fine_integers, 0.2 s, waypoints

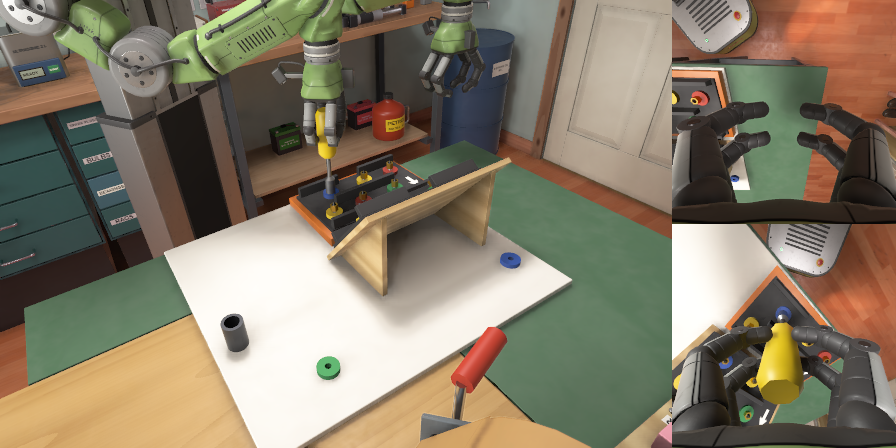R 364 -45 152, -2 -1 -100, -30 96 -1, 18, tips 19 -18 130, 18 15 130, -18 12 130, -18 -16 130. L 507 242 156, 0 0 -100, 51 86 0, 30, tips 18 23 131, 18 -23 131, -18 -22 130, -18 23 131. Base. Camera 778 -715 529, -43 69 -59, 88 48 -7
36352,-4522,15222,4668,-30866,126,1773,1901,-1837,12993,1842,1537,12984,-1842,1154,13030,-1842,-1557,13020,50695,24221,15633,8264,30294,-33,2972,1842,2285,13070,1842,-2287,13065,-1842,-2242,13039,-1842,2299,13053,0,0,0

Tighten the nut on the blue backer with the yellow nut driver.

36431,-4579,15222,-2786,-31070,57,304,1864,-1363,12712,1942,-61,11923,-1742,466,12697,-1742,47,12028,50690,24218,15645,8266,30301,-30,2981,1842,2298,13076,1842,-2283,13129,-1842,-2344,13111,-1842,2296,13119,3,-6,2
